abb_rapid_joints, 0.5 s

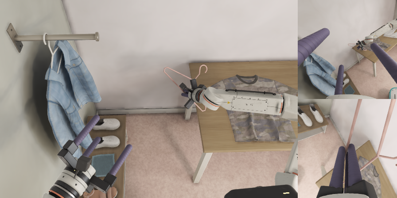R joints 119 63 58 114 39 61 -37, 719 -303 335, 75 -1 -67, 66 -6 74, 11. L joints 143 86 89 126 121 49 -24, 440 185 760, 55 -83 -7, -83 -54 -12, 116. Torso joints 714. Camera 112 235 1348, 52 -28 -80, -48 -88 -1
T_ROB_R: MoveAbsJ [119.5,63.1,58.0,114.1,39.5,60.7,-36.8], vmax, fine, tool0;
T_ROB_R: g_MoveTo 11.2;
T_ROB_L: MoveAbsJ [143.2,86.5,88.9,125.7,121.5,48.5,-23.8], vmax, fine, tool0;
T_ROB_L: g_MoveTo 116.0;
Set_torso [713.5];

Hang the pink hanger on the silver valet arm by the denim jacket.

T_ROB_R: MoveAbsJ [121.3,61.6,62.1,116.7,33.6,52.7,-42.1], vmax, fine, tool0;
T_ROB_R: g_MoveTo 0.1;
T_ROB_L: MoveAbsJ [143.2,86.5,88.8,125.8,121.4,48.5,-23.8], vmax, fine, tool0;
